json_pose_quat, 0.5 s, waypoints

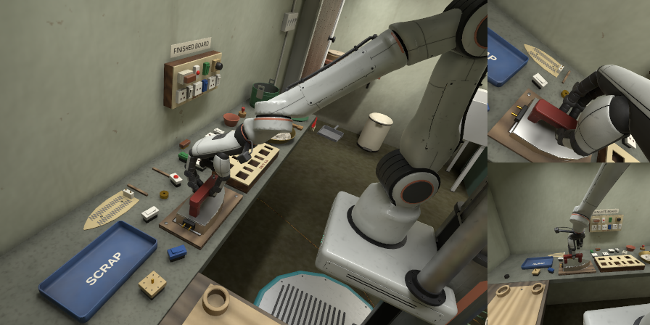R 532 174 115, 0 0 -100, 100 3 0, 26, tips 21 44 177, 34 91 178, 9 91 178, -14 57 94, -30 55 84. Camera 256 733 642, 26 -79 -56, -89 -41 17
{"arm": {"position": [0.532, 0.174, 0.115], "rotation": [0.001, -0.697, -0.717, 0.001], "gripper": 0.026, "thumb": [0.021, 0.044, 0.177], "index": [0.034, 0.091, 0.178], "middle": [0.009, 0.091, 0.178], "ring": [-0.014, 0.057, 0.094], "little": [-0.030, 0.055, 0.084]}}

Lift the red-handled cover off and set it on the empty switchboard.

{"arm": {"position": [0.531, 0.174, 0.115], "gripper": 0.008, "thumb": [0.024, 0.075, 0.165], "index": [0.031, 0.075, 0.173], "middle": [0.008, 0.076, 0.172], "ring": [-0.014, 0.057, 0.090], "little": [-0.029, 0.056, 0.080]}}
